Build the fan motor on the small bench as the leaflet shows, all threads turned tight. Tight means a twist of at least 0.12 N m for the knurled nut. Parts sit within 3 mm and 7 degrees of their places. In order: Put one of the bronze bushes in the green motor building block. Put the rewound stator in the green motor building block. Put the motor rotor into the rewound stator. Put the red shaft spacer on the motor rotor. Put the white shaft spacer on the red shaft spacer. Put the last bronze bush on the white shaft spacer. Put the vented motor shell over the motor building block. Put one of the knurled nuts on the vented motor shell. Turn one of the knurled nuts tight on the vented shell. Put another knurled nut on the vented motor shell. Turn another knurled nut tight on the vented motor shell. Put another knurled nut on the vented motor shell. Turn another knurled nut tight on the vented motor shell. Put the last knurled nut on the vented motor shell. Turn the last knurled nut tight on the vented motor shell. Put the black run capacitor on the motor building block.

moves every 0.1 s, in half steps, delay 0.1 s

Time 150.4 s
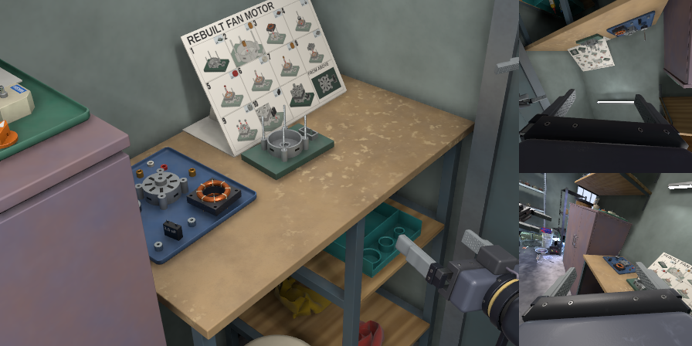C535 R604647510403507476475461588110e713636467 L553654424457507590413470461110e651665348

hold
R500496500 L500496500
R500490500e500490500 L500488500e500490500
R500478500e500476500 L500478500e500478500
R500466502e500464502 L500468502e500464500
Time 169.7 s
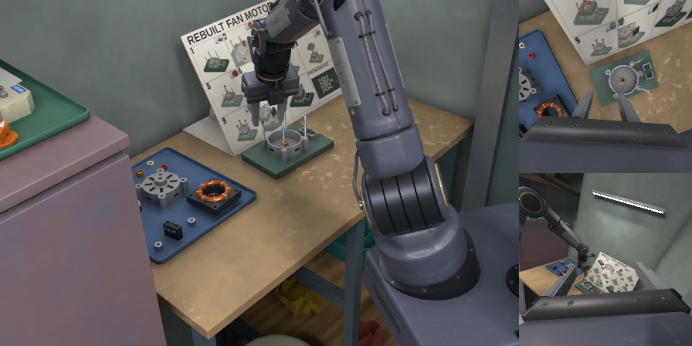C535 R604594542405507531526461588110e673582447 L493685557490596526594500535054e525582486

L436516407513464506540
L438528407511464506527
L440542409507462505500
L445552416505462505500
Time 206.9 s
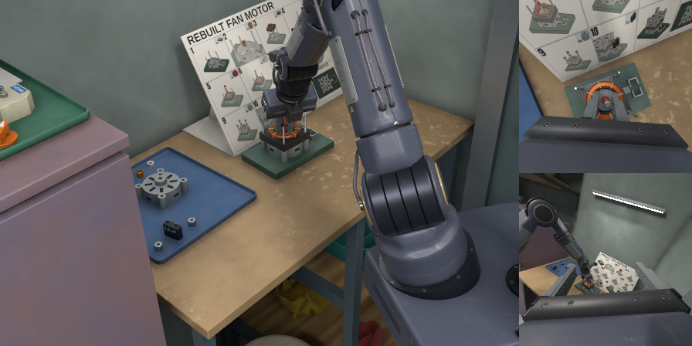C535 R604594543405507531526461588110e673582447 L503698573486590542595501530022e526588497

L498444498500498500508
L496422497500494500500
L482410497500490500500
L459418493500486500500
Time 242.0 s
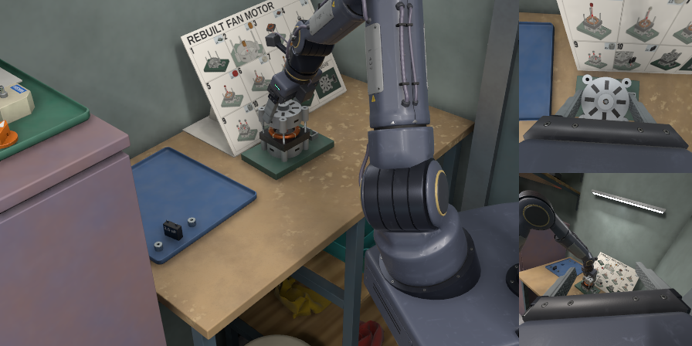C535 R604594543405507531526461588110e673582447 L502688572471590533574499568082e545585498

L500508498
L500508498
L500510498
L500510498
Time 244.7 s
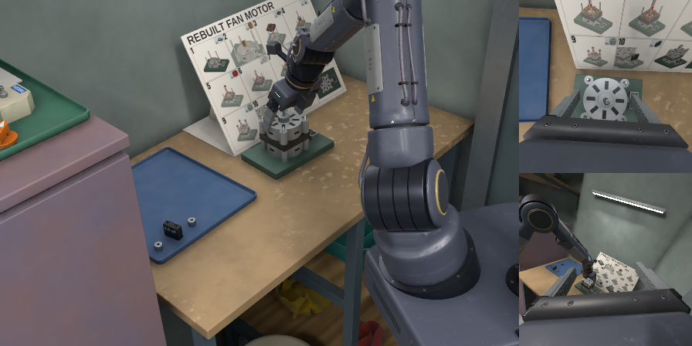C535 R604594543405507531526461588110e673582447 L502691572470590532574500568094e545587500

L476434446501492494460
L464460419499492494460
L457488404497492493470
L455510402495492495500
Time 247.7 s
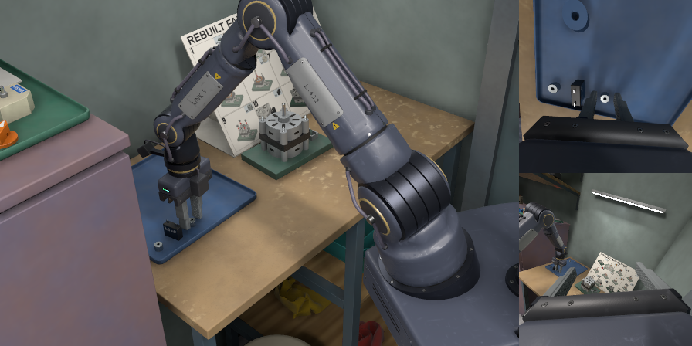C535 R604594543405507531526461588110e673582447 L454714509500600500553500585031e501596488

hold
L500498498500500500478
hold
hold
hold
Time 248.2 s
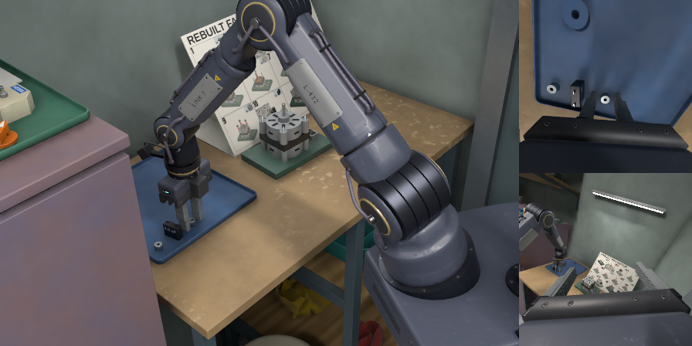C535 R604594543405507531526461588110e673582447 L454714509500600500553500585028e500596488

hold
hold
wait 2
L502482502502500502500e514490500
L505462509505498507500
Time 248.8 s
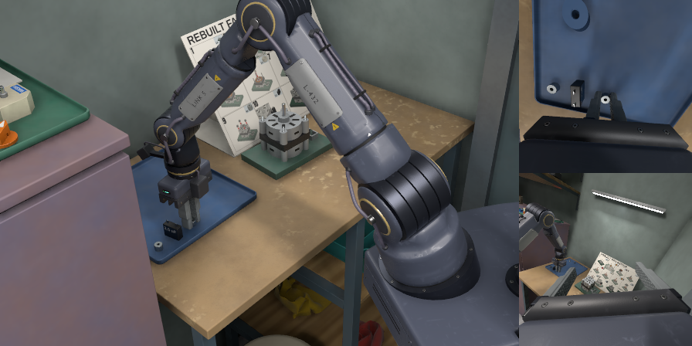C535 R604594543405507531526461588110e673582447 L454714509500600500553500585016e500596488

L517446531510492514500
L530440553517488519500
L540440575521486520500
L545446582523484518500
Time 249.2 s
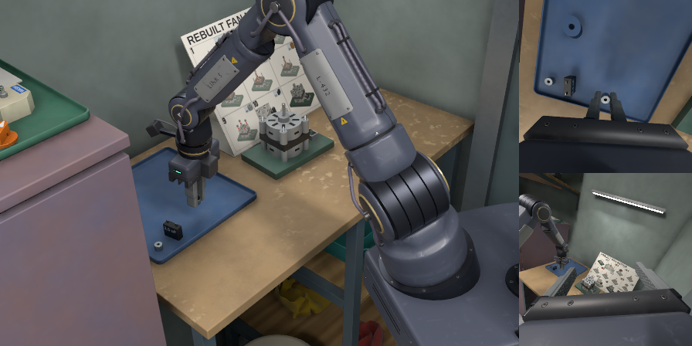C535 R604594543405507531526461588110e673582447 L458703517490599509548497588016e508589486

L551452587522484514500
L555454588523486508500
L555458586520486503500
L557458586516486499500
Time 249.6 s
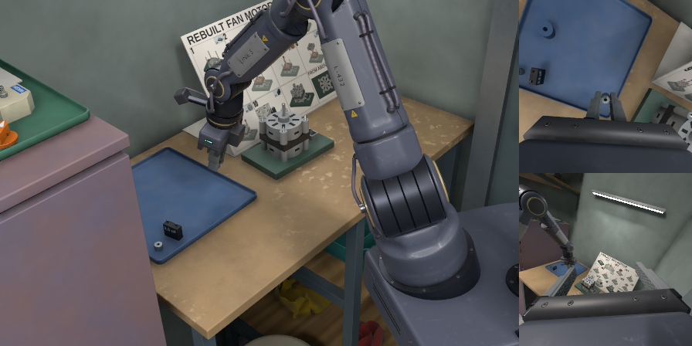C535 R604594543405507531526461588110e673582447 L468694536480595523539487591016e520583485

L557460584511486494500
L560462583508486489500
L560464581502486486500
L564464581498486486500
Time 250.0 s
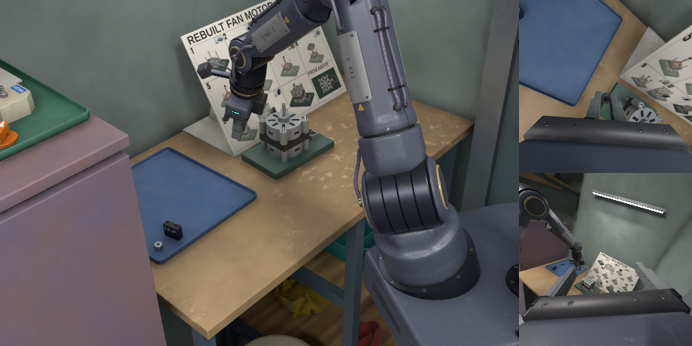C535 R604594543405507531526461588110e673582447 L480686553482595527528478594016e529582489

L564466579490486484500
L564468579487486482500
L562476579481486483500
L563484575478486484500
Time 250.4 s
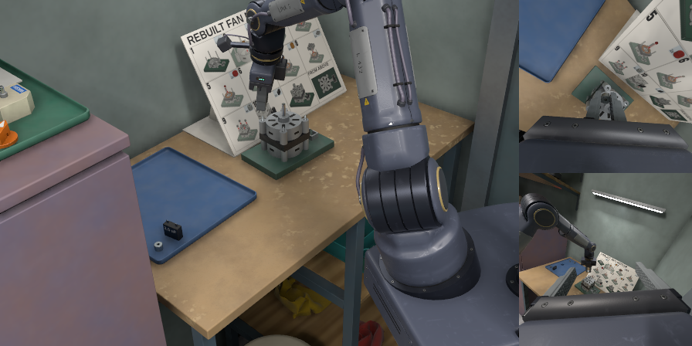C535 R604594543405507531526461588110e673582447 L493679570491598518516483597016e537587499

L555504564478486486500
L543520549480488489500
L526532528485492492500
L511534510492496497500
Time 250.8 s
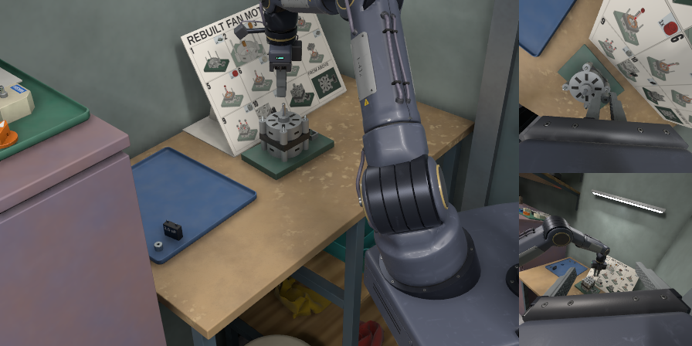C535 R604594543405507531526461588110e673582447 L503681583499600502506498600016e540599513

L502522498
hold
hold
hold
hold
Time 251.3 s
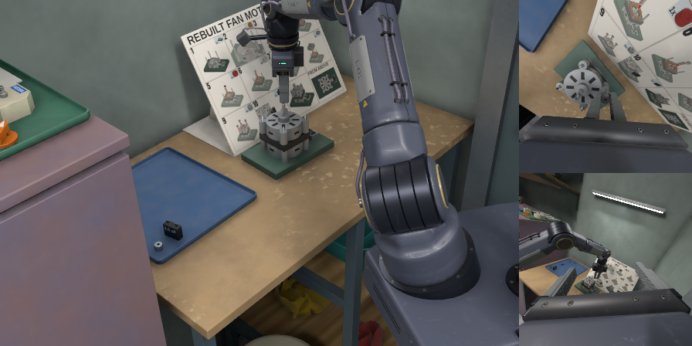C535 R604594543405507531526461588110e673582447 L504685583499600500505500600016e539603517

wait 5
L498500498
L495502495
L495506495
L498508498
L500510498
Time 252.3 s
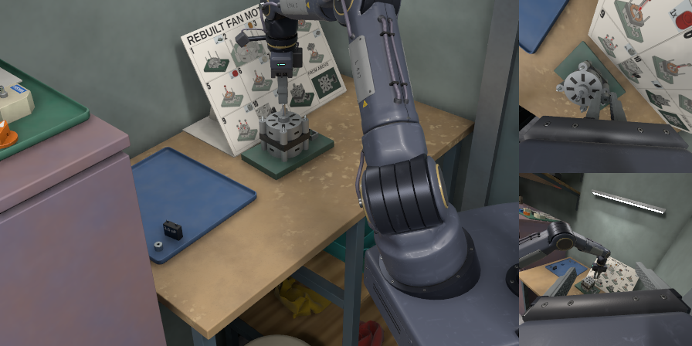C535 R604594543405507531526461588110e673582447 L503686583499600500505500600016e539603517

L500510498
L501510496
L500510498
L500508498
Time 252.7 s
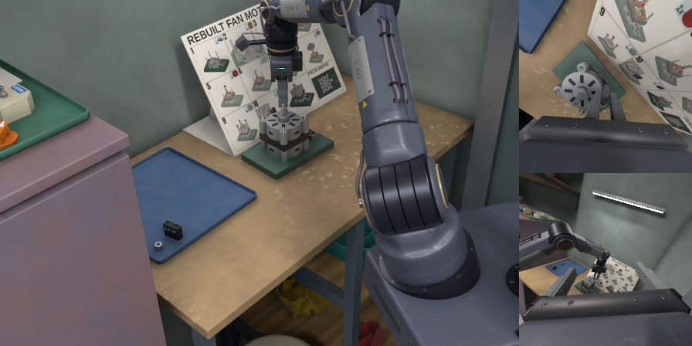C535 R604594543405507531526461588110e673582447 L503688583499600500505500600016e539604517

L500510498
L500508498
L500508498
L498506498
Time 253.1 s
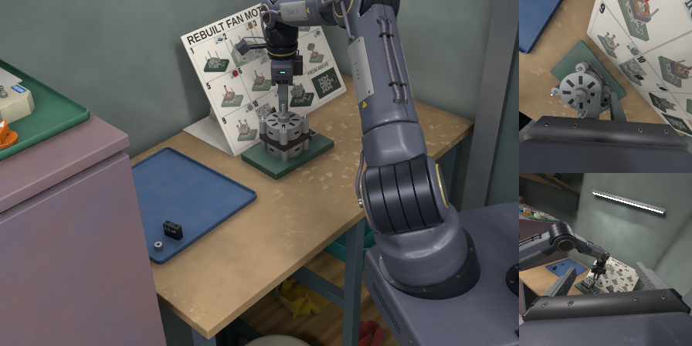C535 R604594543405507531526461588110e673582447 L503690583499600500505500600016e539605518

hold
L500498498
hold
hold
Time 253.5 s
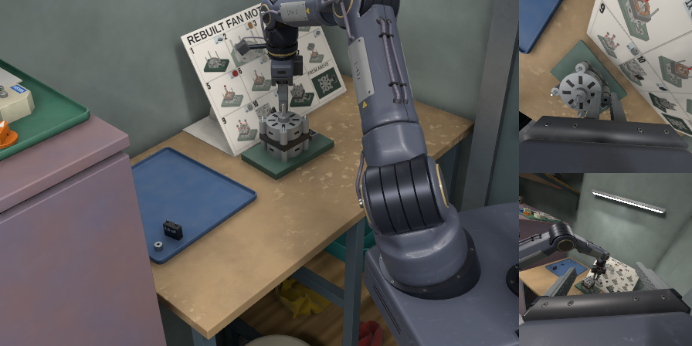C535 R604594543405507531526461588110e673582447 L503690583499600500505500600016e539605518

hold
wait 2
L498500498500544500500
L498500498500588500500
L498500498500608500500
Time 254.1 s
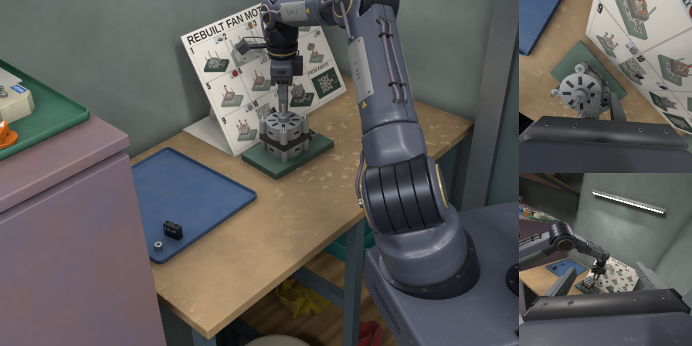C535 R604594543405507531526461588110e673582447 L503690583499600500516500599016e538604518

L498500498498610500500
L498498498498612500500
L499498496500610500500
L499498496500612500500
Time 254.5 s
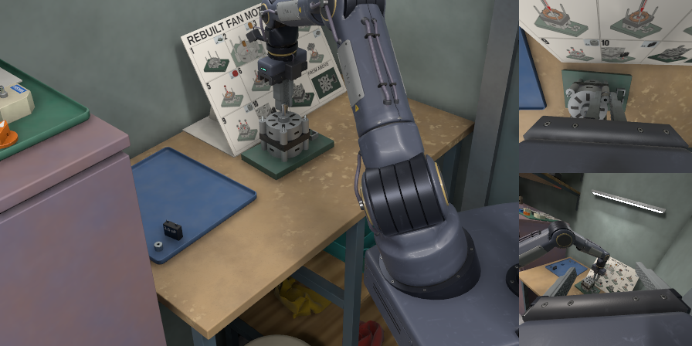C535 R604594543405507531526461588110e673582447 L504690583500600500580500560016e532603516

L499498496500614500500
L497498495498612500500e479502494
L497498495500612502500
L497498495500610502500
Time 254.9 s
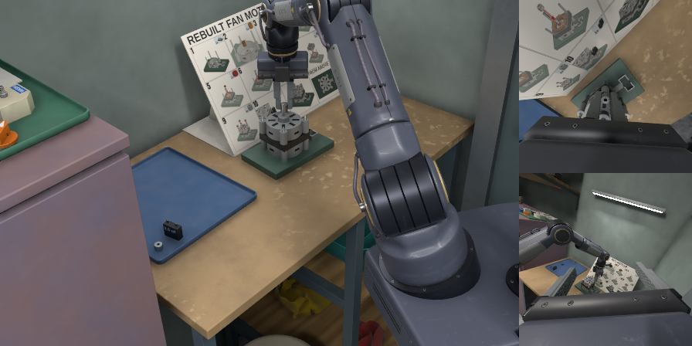C535 R604594543405507531526461588110e673582447 L504690583500600500599500485016e527603514

L495498495500610502500
L495498495498610500500
L494498497500614502500
L494498497500614502500
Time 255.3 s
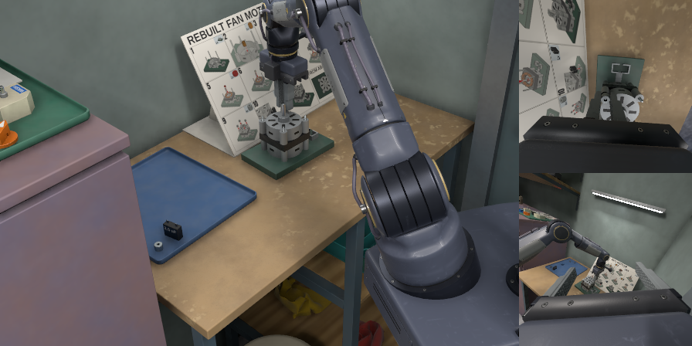C535 R604594543405507531526461588110e673582447 L504690583500600500560500420016e522603512

L494498497500612502500
L494498497500610500500
L494498499500610500500
L494498499500612500500e483506495
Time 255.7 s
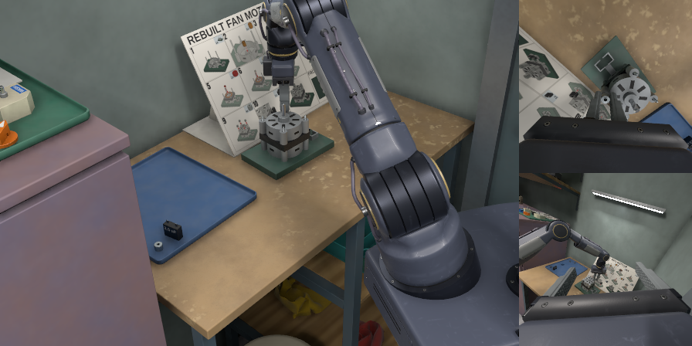C535 R604594543405507531526461588110e673582447 L504690583500600500485500401016e517604510

L494498499502604502510
L494498499502570502508
L494498499502522500500
L494498499502462500500
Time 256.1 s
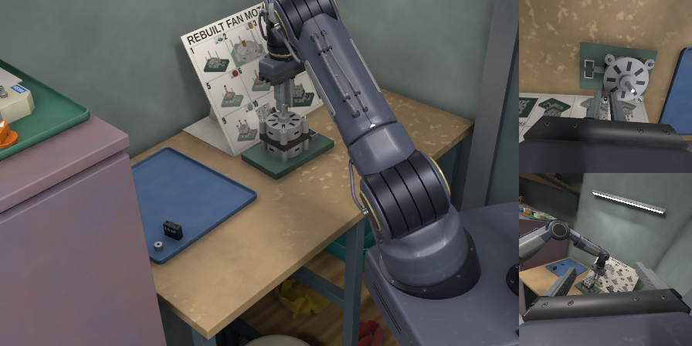C535 R604594543405507531526461588110e673582447 L504690583500600500425500434016e513605509

L494498499502412500500
L500498500500388500500
L502498498500384500500
L502498498500384500500
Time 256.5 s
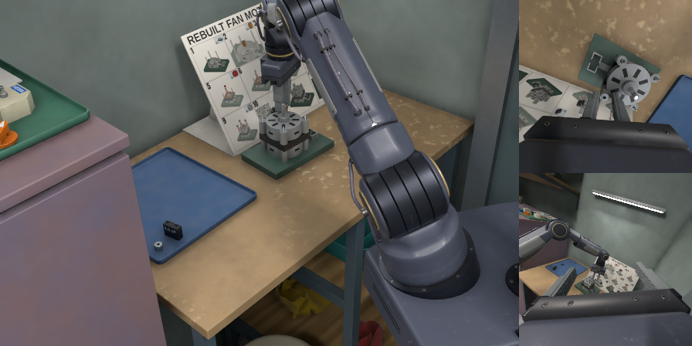C535 R604594543405507531526461588110e673582447 L503690583500600500465500406024e515604510

L502498498500384500500
L500498498500382500500
L500500498500382500500
L500500498500382500500
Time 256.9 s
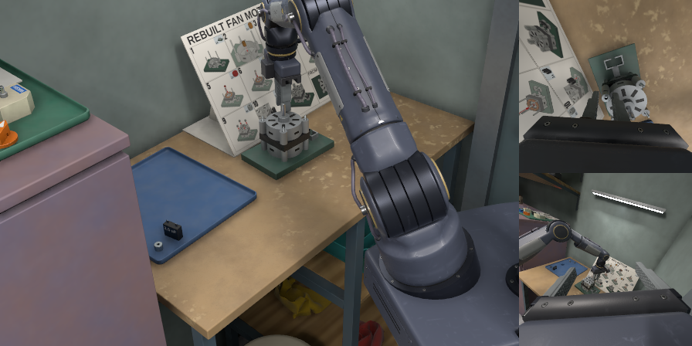C535 R604594543405507531526461588110e673582447 L503690583500600500544500410024e520603512

L500500498500386500500e533500511
L500498498500384500500
L500498498500386500500
L500498498500384500500
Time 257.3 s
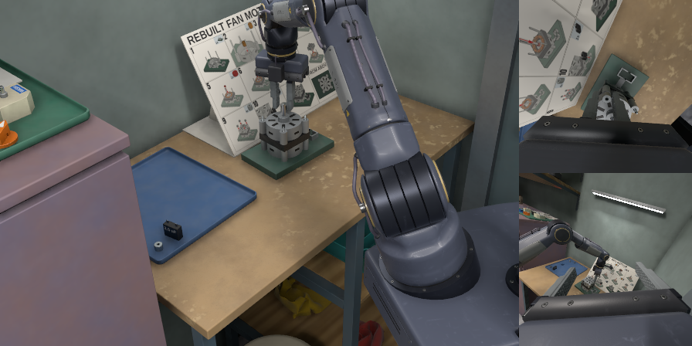C535 R604594543405507531526461588110e673582447 L503691583500600500596500472024e526603514

L500498498500382500500
L500498498500384500500
L500498498500386500500
L500498498500382500500
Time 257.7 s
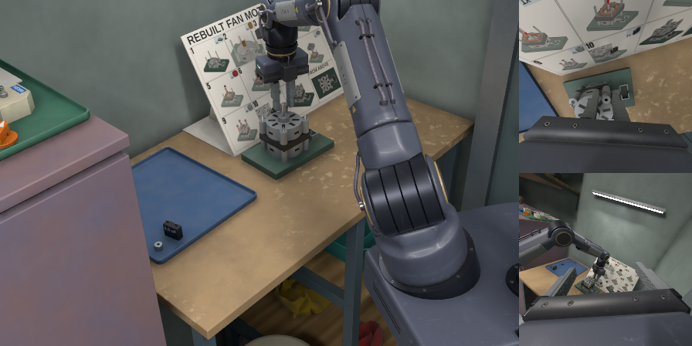C535 R604594543405507531526461588110e673582447 L503690583500600500586500550024e531603515

L500500498500386500500e533508511
L500500498502384500500
L501498496502386500500
L500498498500384500500
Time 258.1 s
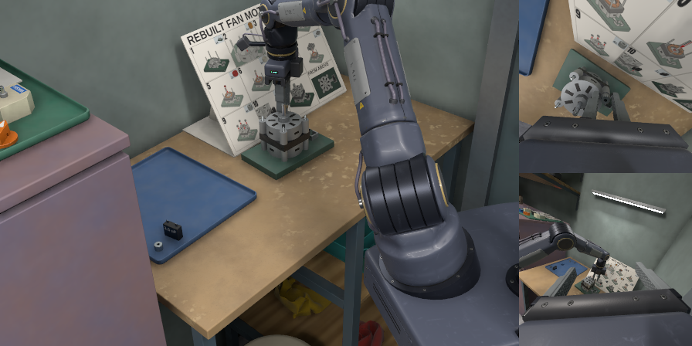C535 R604594543405507531526461588110e673582447 L503690583500600500521500598024e538604518

L500498498500384500500
L500500498500384500500
L498498498500382500500
L500498498500384500500
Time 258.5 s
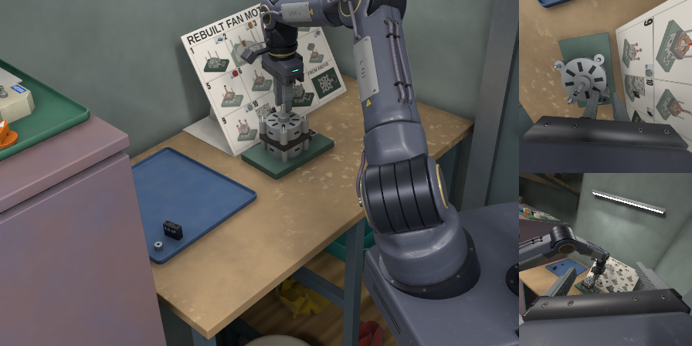C535 R604594543405507531526461588110e673582447 L503690583500600500443500582024e543606520

L500498498500384500488e528518513
L500500498502382500500
L500500498502392500500
L496500497500430500500
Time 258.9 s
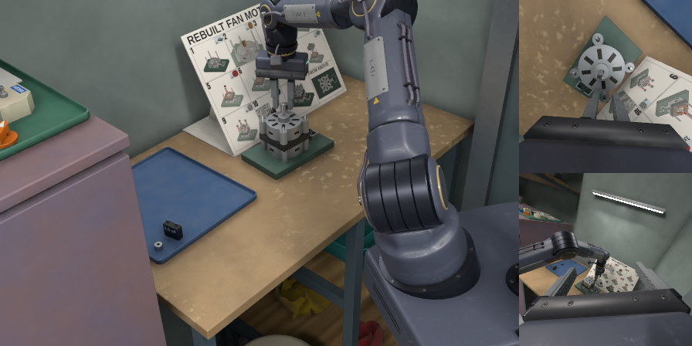C535 R604594543405507531526461588110e673582447 L504690583500600500401500514018e548610522

hold
hold
L496500497500500502494
hold
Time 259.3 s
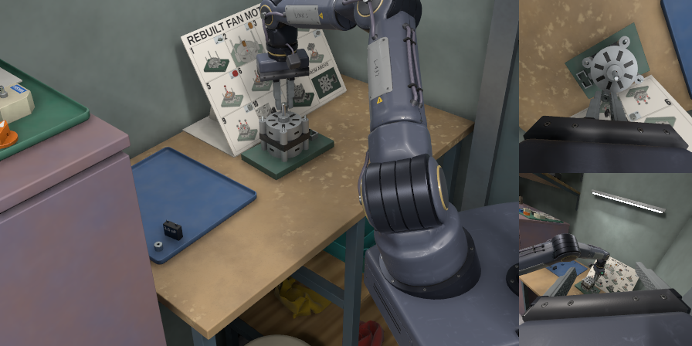C535 R604594543405507531526461588110e673582447 L504690583500600500402500483016e549611523

hold
L496500497500546500500
L496500497500592500500
L496500497502616500500
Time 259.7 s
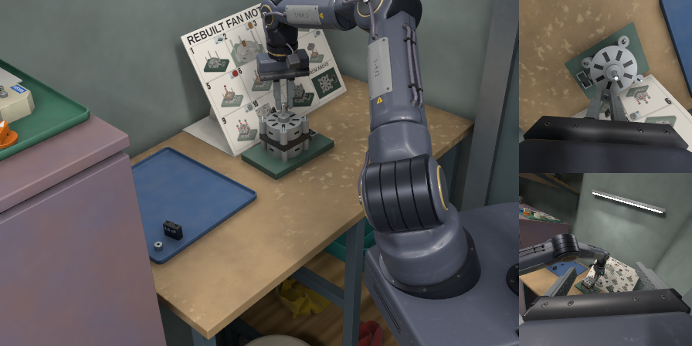C535 R604594543405507531526461588110e673582447 L504690583500600500400500492016e549610523

L496500497502616500500e481488491
L496500497500618500500
L494500497500620502500
L494498497500616502500
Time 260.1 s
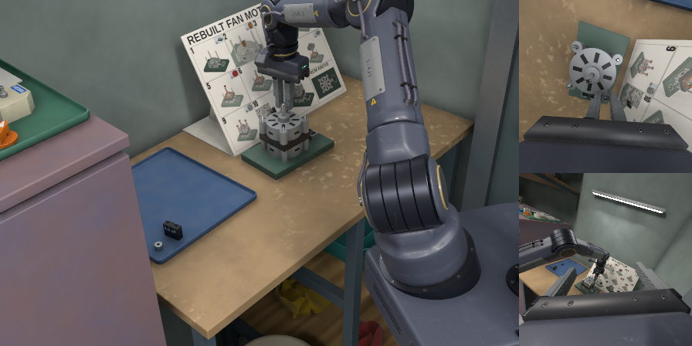C535 R604594543405507531526461588110e673582447 L504690583500600500426500567016e545608520

L494498497500618500500
L494498497500620500500
L496498499500618500500
L496498499500618500500
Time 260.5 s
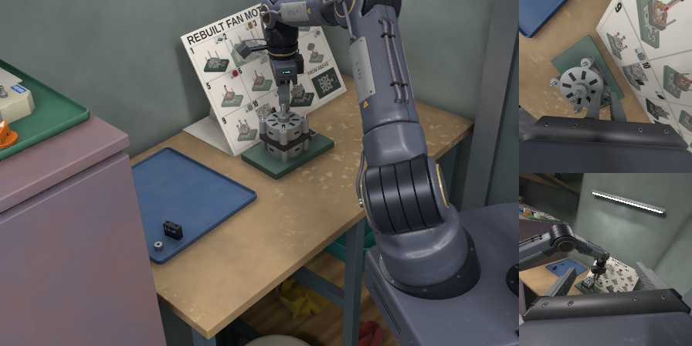C535 R604594543405507531526461588110e673582447 L504690583500600500498500600016e539605518

L496498499502616500500
L496498497502620500500e477494490
L496498497502620500500
L496498497500620502500
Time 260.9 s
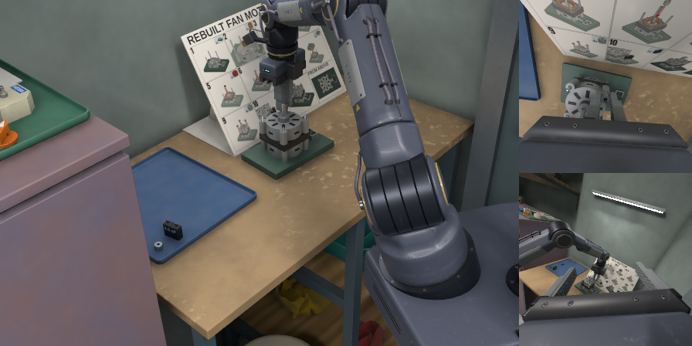C535 R604594543405507531526461588110e673582447 L504690583500600500571500570016e533603516

L496498497500618502500
L496498497500618500500
L496498497500618500500
L496498497500618500500
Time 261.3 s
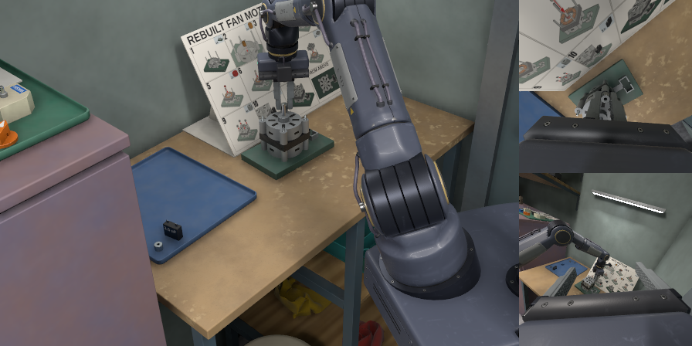C535 R604594543405507531526461588110e673582447 L504690583500600500600500495016e528603514

L496498497500616500500
L496498497500618500500
L496498497502620500500
L496498497502618500500
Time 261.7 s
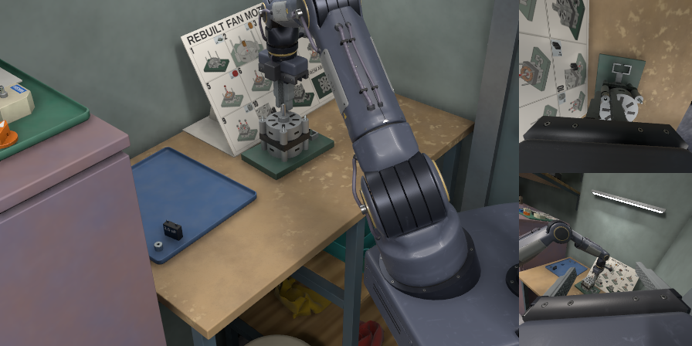C535 R604594543405507531526461588110e673582447 L504690583500600500564500423016e522603512

L496498497500618500500e479504494
L496498499500616502500
L496498499500618502500
L496498499500616500500
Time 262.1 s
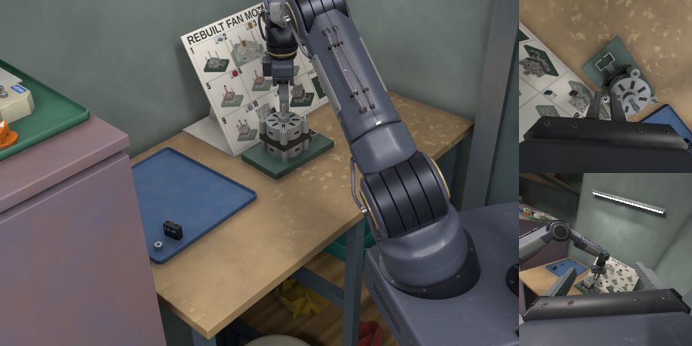C535 R604594543405507531526461588110e673582447 L504690583500600500487500401016e517604511

L496498499500608500510
L496498499502572500508
L496498499502526500500
L496498497502464500500
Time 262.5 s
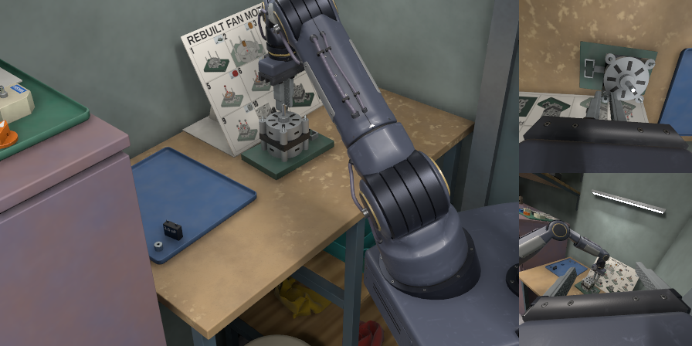C535 R604594543405507531526461588110e673582447 L504690583500600500426500433016e513605510

L496498497502414500500
L500498498500390500500
L502498500500386500500
L502498500500384500500
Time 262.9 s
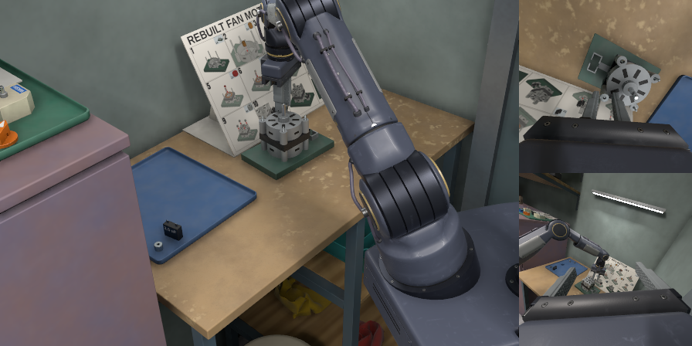C535 R604594543405507531526461588110e673582447 L503690583500600500464500407024e515604510

L500498498500384500500e531494509
L500498498500382500500
L500498498500384500500
L500498498500386500500
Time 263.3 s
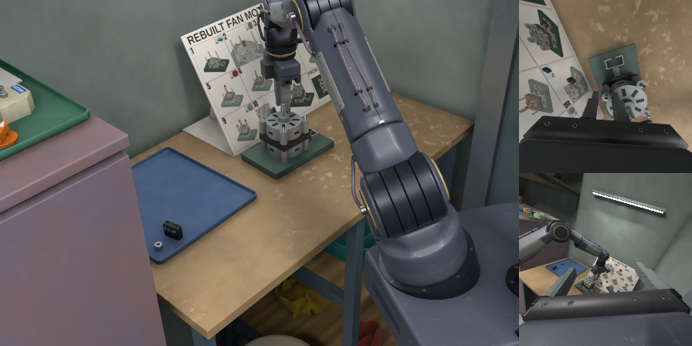C535 R604594543405507531526461588110e673582447 L503690583500600500545500411024e521603512

L500498498500386500500
L500498498500386500500
L500498498500382500500
L501498496500382500500
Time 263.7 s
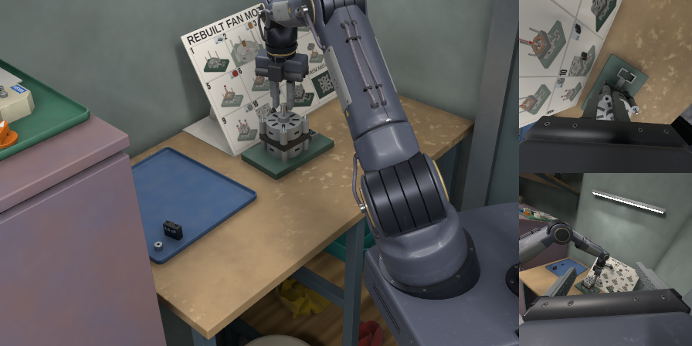C535 R604594543405507531526461588110e673582447 L503690583500600500596500471024e526603513

L502498498500384500500
L500500498500384500500e534506514
L500500498500384500500
L500498498500382500500
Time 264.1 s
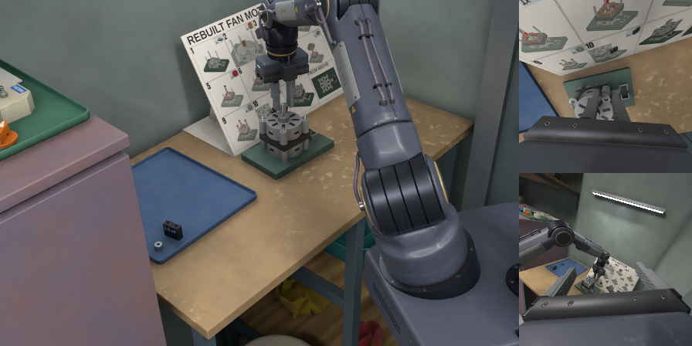C535 R604594543405507531526461588110e673582447 L503690583500600500586500550024e531603515

L500498498500382500500
L498498498502384500500
L500500498502386500500
L500500498500384500500
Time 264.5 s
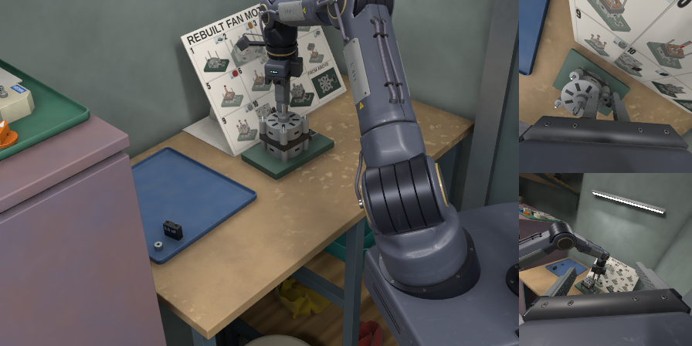C535 R604594543405507531526461588110e673582447 L503690583500600500522500598024e537604517

L500498498500384500500
L500498498500386500500
L501498496500384500500e530516513
L500498498500386500500
